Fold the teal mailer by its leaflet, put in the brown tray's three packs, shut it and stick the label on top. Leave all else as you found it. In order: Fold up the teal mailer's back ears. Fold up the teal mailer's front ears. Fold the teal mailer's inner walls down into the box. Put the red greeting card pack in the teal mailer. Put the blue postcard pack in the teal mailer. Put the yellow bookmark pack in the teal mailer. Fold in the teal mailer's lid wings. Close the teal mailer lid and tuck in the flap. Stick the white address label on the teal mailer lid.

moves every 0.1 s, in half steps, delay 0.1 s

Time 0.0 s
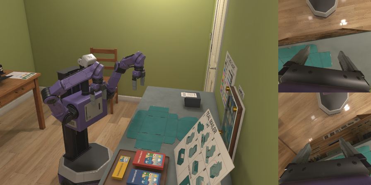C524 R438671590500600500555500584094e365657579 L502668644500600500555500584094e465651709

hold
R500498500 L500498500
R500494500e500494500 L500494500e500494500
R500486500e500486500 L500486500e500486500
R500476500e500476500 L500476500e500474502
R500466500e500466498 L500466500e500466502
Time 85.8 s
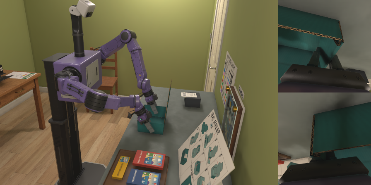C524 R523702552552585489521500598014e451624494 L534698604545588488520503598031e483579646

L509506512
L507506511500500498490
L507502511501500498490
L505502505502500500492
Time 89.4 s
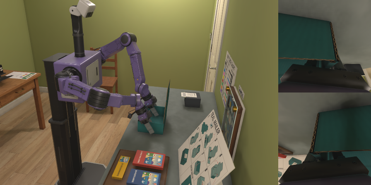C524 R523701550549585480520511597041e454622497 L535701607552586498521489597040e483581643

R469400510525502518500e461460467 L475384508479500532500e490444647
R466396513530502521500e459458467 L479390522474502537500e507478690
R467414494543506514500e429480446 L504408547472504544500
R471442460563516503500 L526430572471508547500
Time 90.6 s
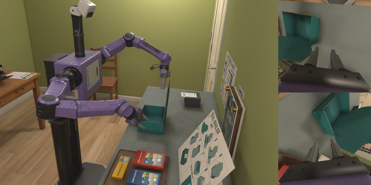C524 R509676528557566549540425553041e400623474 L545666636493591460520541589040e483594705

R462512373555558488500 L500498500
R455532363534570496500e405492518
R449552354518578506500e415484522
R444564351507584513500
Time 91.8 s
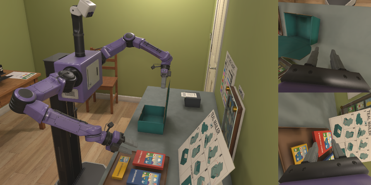C524 R495686486586549512550414488046e375618479 L546666636491591459520542589040e484594705

hold
hold
R500500500 L499500502
Le501508504
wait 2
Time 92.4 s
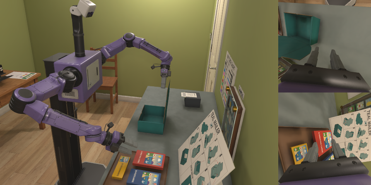C524 R495686486586549512550414488046e374618479 L546666637491591459520542589040e483594705

L500500500
R500504500
R501524496
R506548492500498500500
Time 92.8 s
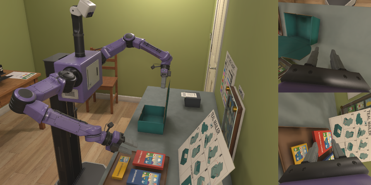C524 R495686486586549512550414488046e374618479 L546666637491591459520542589040e483595705

R518556491
R531552492
R539538492500498500500
R541526492
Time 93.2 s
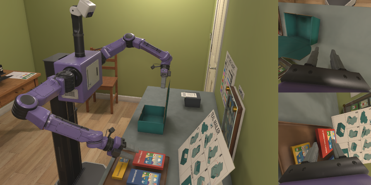C524 R497694485586549513550414489046e377625478 L545666636491591459520542589040e483595706

R529514493
R516506496500500500489
R503490497
R500472498500500500485
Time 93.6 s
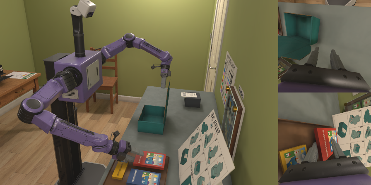C524 R503697484586549513550414489037e382629477 L546666637491591459520542589040e483595706

R500460500
R504456499500500500490
R510456499500500500492
R512460499
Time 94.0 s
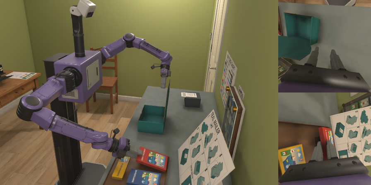C524 R503692483586548513550414489018e382625477 L545666637491591459520542589040e483595705

R510470499
hold
hold
R500496500500500500493
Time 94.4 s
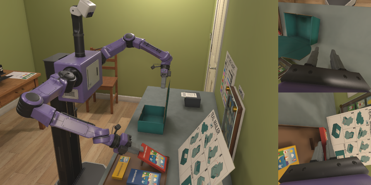C524 R505687483586549513550414489014e383621476 L546666636491591459520542589040e483595705

R500498500500500500493
R500500500500500500493
hold
R500496500
R500468498e499470502 Le500500500
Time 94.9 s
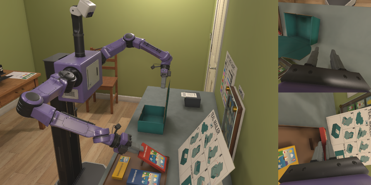C524 R505686483586549513550414489013e383621476 L546666636491591459520542589040e483595705

R500432498e493442506
R499420502e489440507
R501438506e493458506
Re497482503
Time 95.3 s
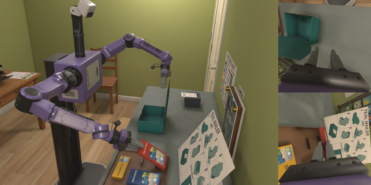C524 R504679483586549513551414489013e382614477 L546666636491591459520542589040e483595705

hold
hold
hold
R499490527498482500500
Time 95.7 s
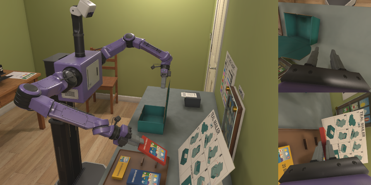C524 R505675483586549513550414489013e382612477 L546666636491591459520542589040e483595705

R500482556497462503500
R501472584497442503500
R500468599497428505500
R500466607497422505500
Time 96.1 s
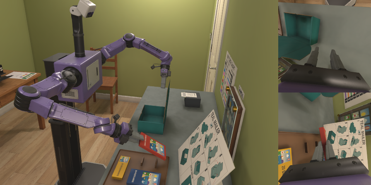C524 R504673490582551526553415498013e381615477 L545666637491591459520542589040e483595705

R499464612495418505500
R498464614495416505500
R498464614495416505500
R498464614498416507500
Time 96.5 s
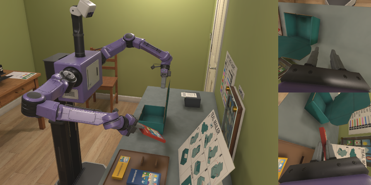C524 R504668508561554558551417524013e389621475 L546666636491591459520542589040e483595705

R500462614498418507500
R502466613496420507500
R506472614495424505500
R515486616497436503500e633534530
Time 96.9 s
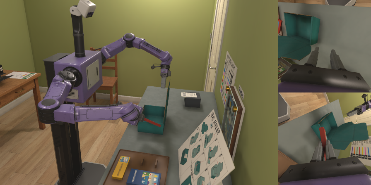C524 R504662526526557578538420546013e406628474 L546666636491591459520542589040e483595705

R529504616499454502500e621536538
R542524617500472502500e608536543
R552542617e594536546
R557554611e585534549
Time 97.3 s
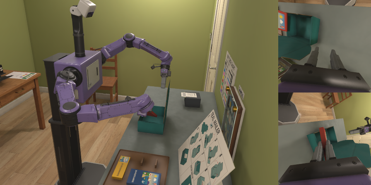C524 R508662545500559581523421557013e427634480 L546666637491591459520542589040e483595705

R553562604e572538550
R546566592
R536570578
R527568565
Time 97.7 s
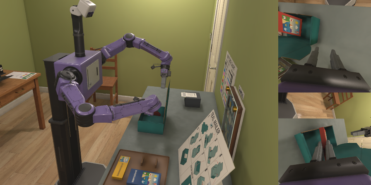C524 R517671563498558581522421557013e440639488 L546666637491591459520542589040e483595705

R521560552
R514550540493504498540
R511536526482512494540e506504507
R506528517471520493540
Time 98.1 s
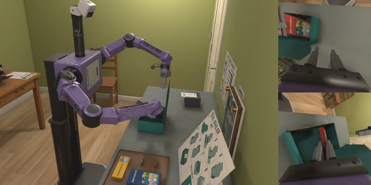C524 R521681572498559581522421558028e445644494 L546666637491591459520542589040e483595705

R505524511463522491532
R504526509459522492538
R504532507457520492500
R504538507457518494500e523474511
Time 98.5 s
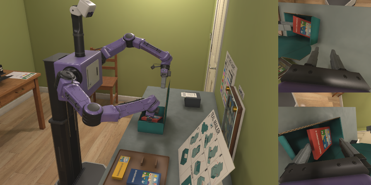C524 R522686575509573568526432569094e446641493 L545666636491591459520542589040e483595705

R501544506456514497500e530478519
R501548504455510501500e539482531
R500552502454506507500
R501548496457502511500
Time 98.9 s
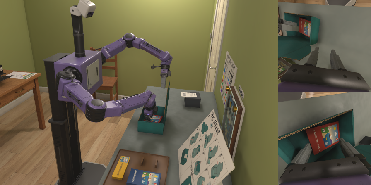C524 R522693576515587547531450581094e450637496 L546666637491591459520542589040e483595705

R500538492464500511500
R499524486469500510500
R499516486473500509500
R496490484479500507500
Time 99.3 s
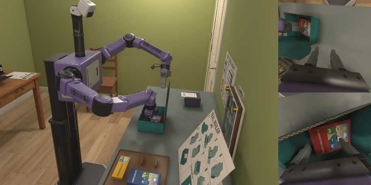C524 R522700575510596527534471589094e457634502 L546666637491591459520542589040e483595705

R495446481e506466500
R495402479e494452483
R494376475498500500500e488442476
R492378461498500500500e480444470
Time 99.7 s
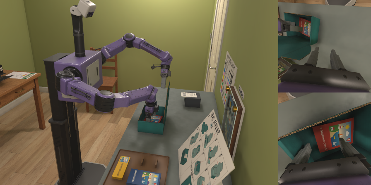C524 R522694572507598518535480592094e459628503 L546666637491591459520542589040e483595705

R489404433494498501500e470454464
R485438401493498504500e457466453
R483472368489496505500e447484445
R480496348487494505500e438498441
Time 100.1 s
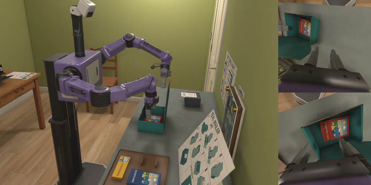C524 R520677563507598516535483592094e454620498 L546666637491591459520542589040e483595705

R479506336487494505500e434500444
R478512332487494505500e435506448
R478512332485494506500e435504455
R478512330485494506500e438506460
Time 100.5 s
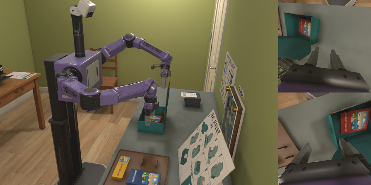C524 R517677538504599509532490594094e444620488 L546666636491591459520542589040e483595705

R478514330485494506500e442506465
R478512330485494506500e448504472
R480512330485494506500e453504477
R478512332484496504500e460502479
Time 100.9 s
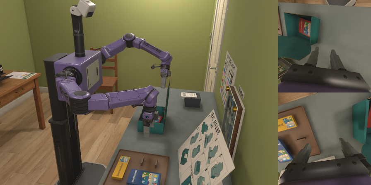C524 R514679511501600501529498596094e434621482 L546666637491591459520542589040e483595705

R480512332484496504500e465504484
R478512332484496504500e473506490
R478512332484494504500e482510492 Le502502500
R478512332484494504500e486510495
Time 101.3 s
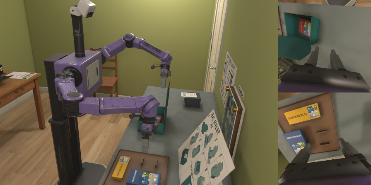C524 R511681483499600493526507596094e428622479 L545666637491591459520542589040e483595706

R478512332484494504500e498508499
R480510356486496503500e504504501
R487506408490496502500e509506502
R495502456
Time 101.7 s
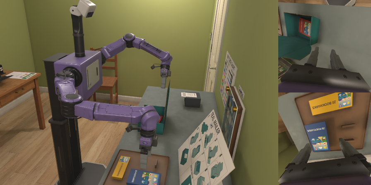C524 R508683456497599486523515596094e427623479 L546666636491591459520542589040e483595706

hold
hold
hold
hold
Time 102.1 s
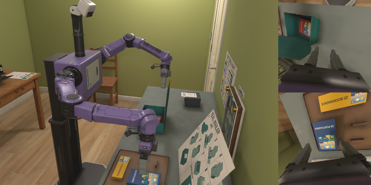C524 R507683451496599483522517596094e427623479 L546666637491591459520542589040e484595706

hold
hold
R500500502
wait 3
R500534500 L479510466516500498469
R500564500500502500500 L456520433533500494500
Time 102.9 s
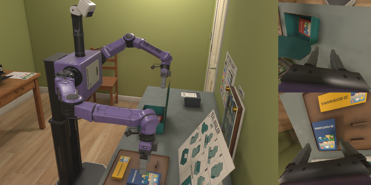C524 R507683451496599483522517596094e427623479 L546666637491591459520542589040e484595706

R498582500 L439528404549500490500
R499574496 L432530395555500488500e516428368
R498548490 L432530393554500486500e513436346
R497524486 L431530398554500486500e505450332
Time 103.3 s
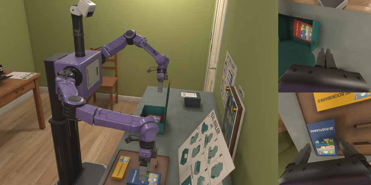C524 R507694451496599483523517596094e429626480 L538670624495598480521521596008e486586692

R497506488 L434532401552500487500
L437540407549500490500
R499504496510500498500 L453564427537500491500
R500508498517500496500 L468592456523500494500
